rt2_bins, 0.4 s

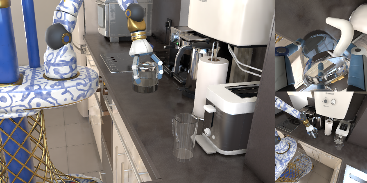R 374 -246 127, 10 -31 -95, 27 -91 33, 98, tips 0 -60 147, 48 27 147, -48 27 146. Camera 54 -1245 495, 26 89 -38, 96 -27 2

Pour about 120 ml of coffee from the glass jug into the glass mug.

0 122 121 172 128 128 148 106 128 128 128 128 128 128 128 128 128
